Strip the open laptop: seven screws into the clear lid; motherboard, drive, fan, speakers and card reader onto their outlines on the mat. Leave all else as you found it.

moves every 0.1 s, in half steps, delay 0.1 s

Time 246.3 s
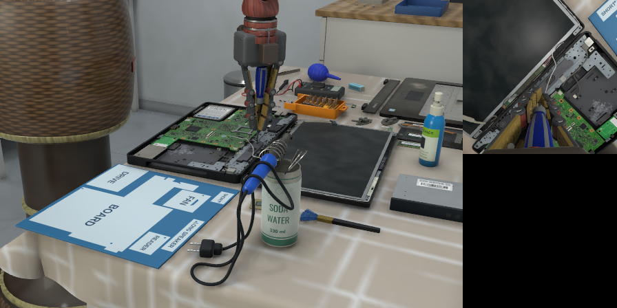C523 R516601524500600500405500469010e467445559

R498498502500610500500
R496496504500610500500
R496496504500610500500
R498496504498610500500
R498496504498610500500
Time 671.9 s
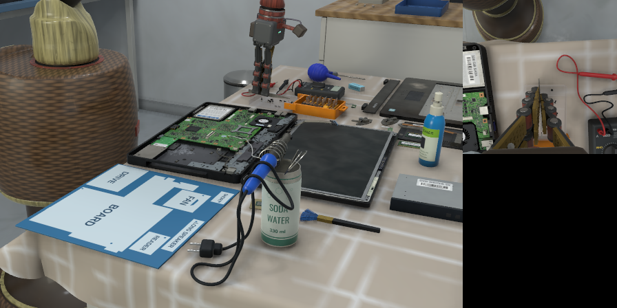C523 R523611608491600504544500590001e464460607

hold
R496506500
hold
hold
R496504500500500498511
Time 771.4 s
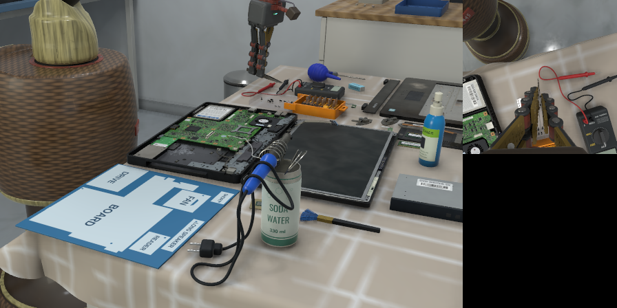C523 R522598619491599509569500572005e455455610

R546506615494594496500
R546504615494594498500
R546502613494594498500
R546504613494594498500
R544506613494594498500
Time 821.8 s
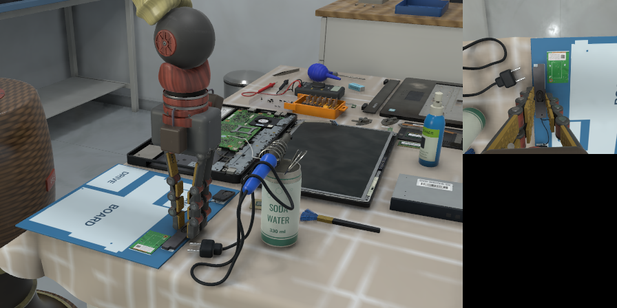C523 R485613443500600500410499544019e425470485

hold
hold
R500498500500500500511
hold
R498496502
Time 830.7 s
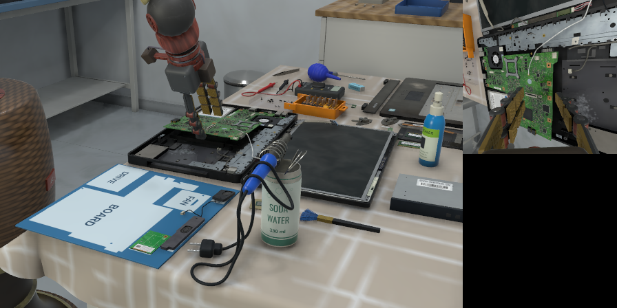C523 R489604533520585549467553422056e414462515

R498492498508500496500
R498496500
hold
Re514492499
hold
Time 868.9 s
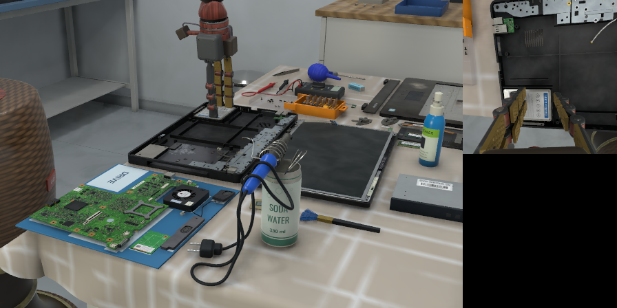C523 R495607571505599513462514409050e419464543

R496466494
R496486496
hold
hold
hold
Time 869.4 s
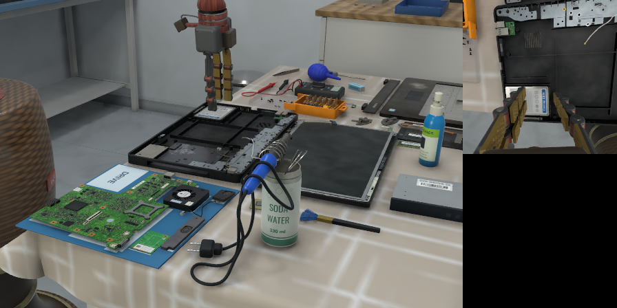C523 R495603570505599513462514409050e417463542

R494514506
R489532511502500500500
R487538509
R494524504
R498508500
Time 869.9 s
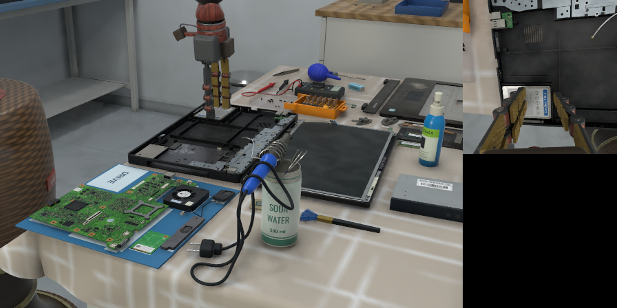C523 R494610572505599513462514409050e420466544

hold
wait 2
R498498498
R498500500
R500500502
R502498504
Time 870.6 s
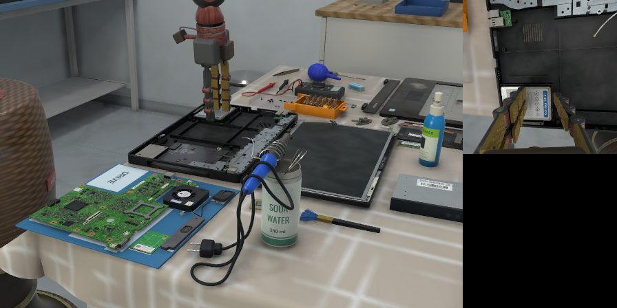C523 R494610572505599513462514409050e420466544

R500496504
R500496504
hold
hold
hold
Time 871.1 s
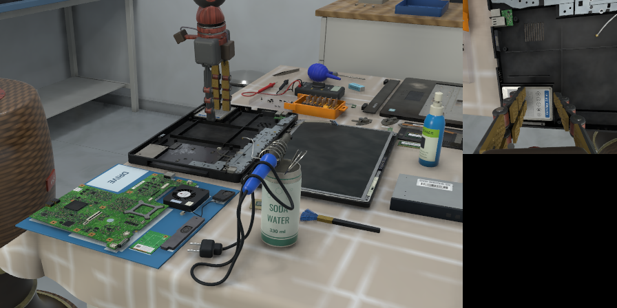C523 R494610573505599513462514409050e421466544

R500496500
R500492500
R500488500
R500486500
R500488500
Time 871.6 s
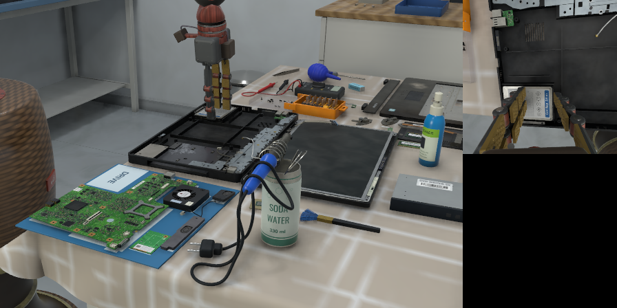C523 R494609573505599513462514409050e420466544

hold
hold
hold
R498492500
R498488500
R500484500
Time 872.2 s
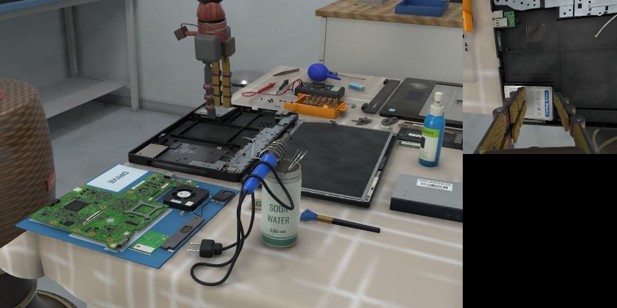C523 R494608573505599513462514409050e419465544

R500482502
R500482502
R500484502
R504488498
R508492496
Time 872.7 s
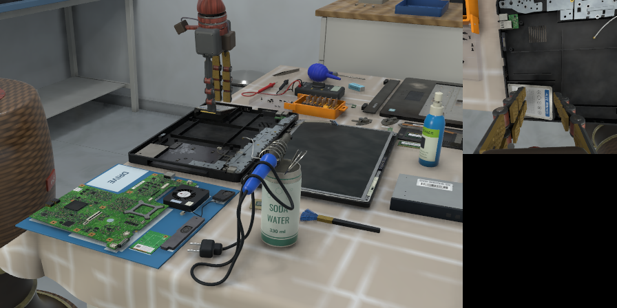C523 R495605574505599513462514409050e418464544

R510496495
R506498494
R504496494
hold
R498496498
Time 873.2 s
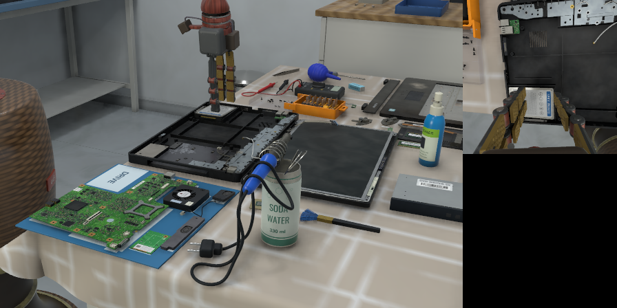C523 R497604573505599513462514409050e419464544

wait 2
R496490498498526500524
R492486496494552500500
R488488495492576500500
R484498495490590501500
R484504495490598503500
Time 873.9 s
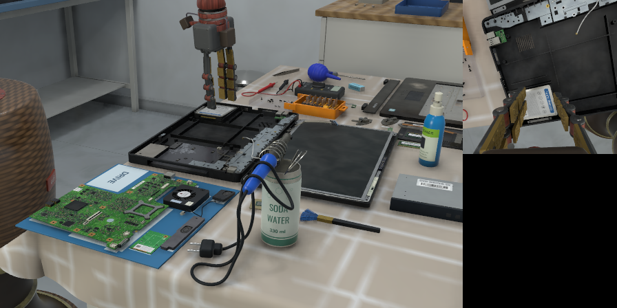C523 R495603573509599507430511429053e417462546

R484504493492598506500
R486502493492598506500
R484500493494596506500
R486502495496588506500
R488502495498576506500
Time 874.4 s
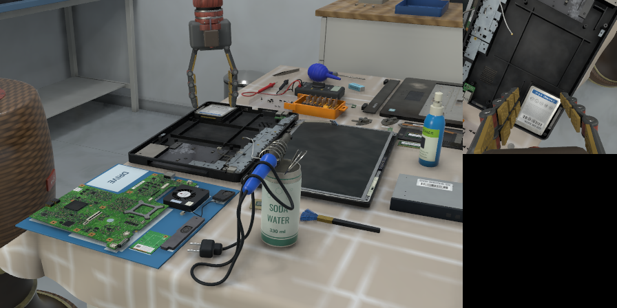C523 R492604572505600494400504498074e418463549

R490500497498554506500
R492498498498532504500
R496498500500514502500
hold
R498496498
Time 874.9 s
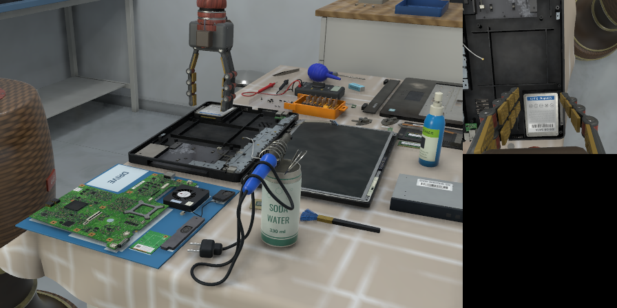C523 R490605571497600492408501539074e420465550

hold
R498496498
R498504498
R498516498
R496524498
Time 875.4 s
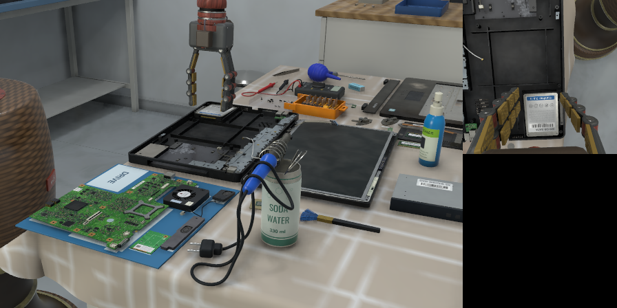C523 R490606571497600492408501539074e421465550

R498520498
R498510498
hold
R498502498
hold
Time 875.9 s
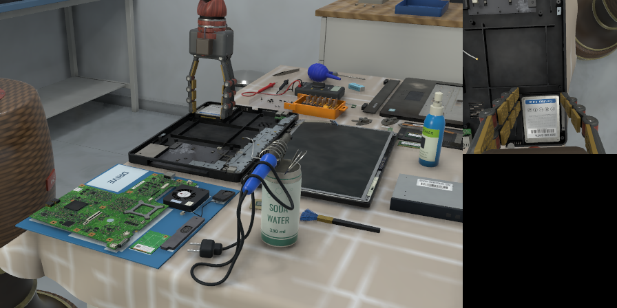C523 R490609571497600493408500539074e423467550

hold
R500502498
R500500498
R502500496
R504500496
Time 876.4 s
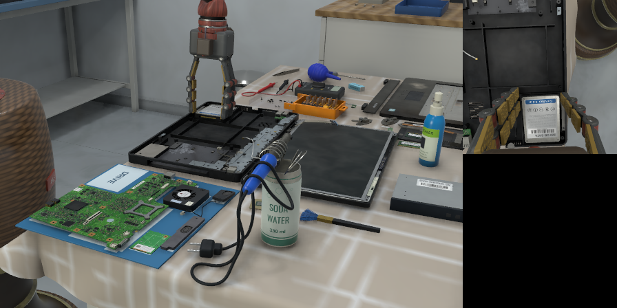C523 R490610571497600493408500539074e423467550

hold
R498502498
hold
hold
hold
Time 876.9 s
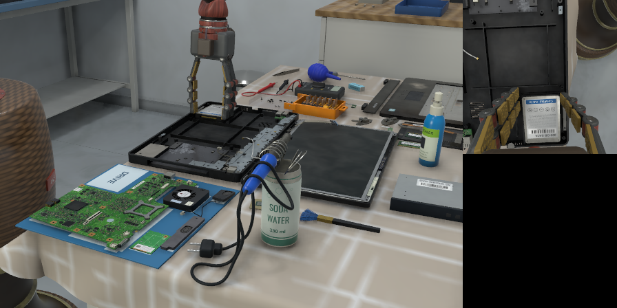C523 R491610571497600493408500539074e423467550

R498500498500500498489
hold
Re496518500
hold
hold
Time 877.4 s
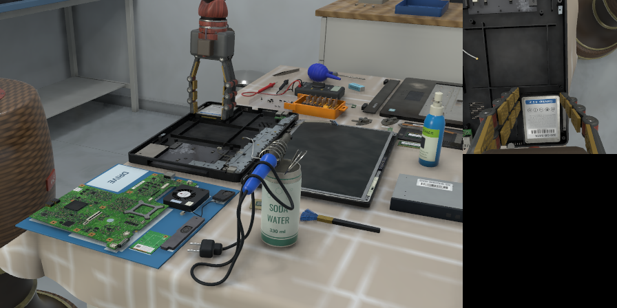C523 R491610571497600493408500539070e422468550

hold
hold
Re502514504
hold
hold
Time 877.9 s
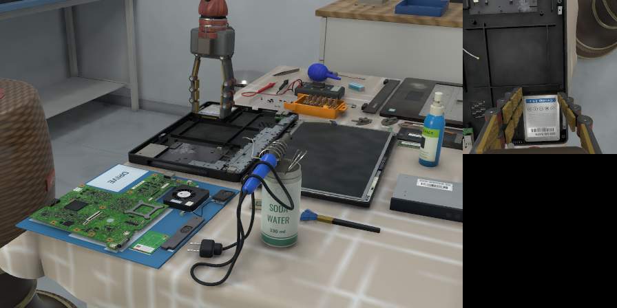C523 R491609571497600493408500539064e422468550

R498496498
R498488498
R498488498
hold
hold
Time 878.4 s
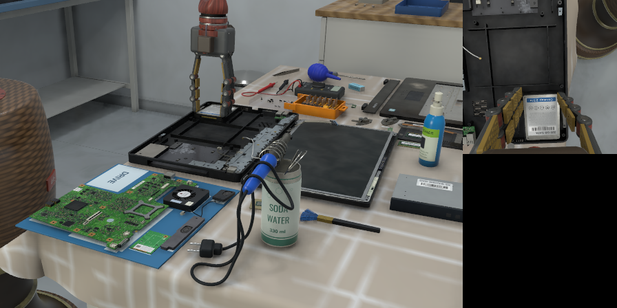C523 R491608571497600493408501539063e421467550

hold
hold
R525492519496500494482
R550488539495498490500
R556492545495498490500
R538500530496500492500
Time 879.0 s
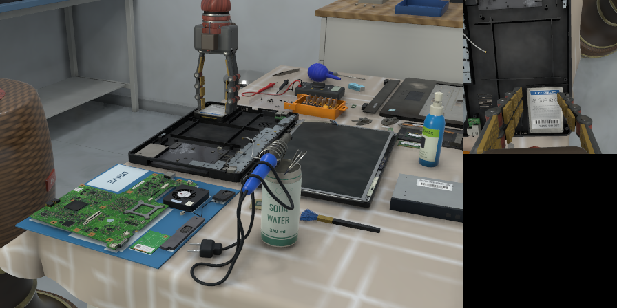C523 R496607575501600490408505539063e422468552

R517506515
R504508504
R500506500
hold
hold
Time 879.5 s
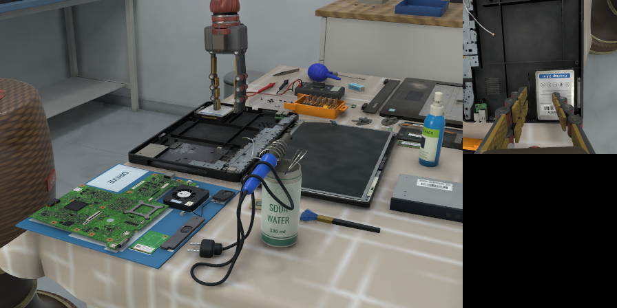C523 R501609579504599489408508539045e425472555

hold
R496500492
R493498484
R489496479
R489494479
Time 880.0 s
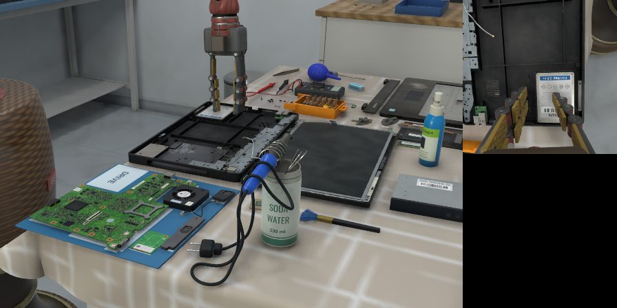C523 R501609578504599489408508539045e425471555

R491496479
R493496480
R493494482
R491494481
R489494479
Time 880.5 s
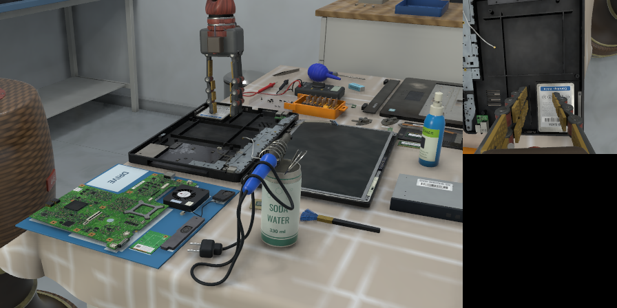C523 R499609573504599489408508539045e424470552

R491496479
R495496488
hold
hold
R496476498500484498505
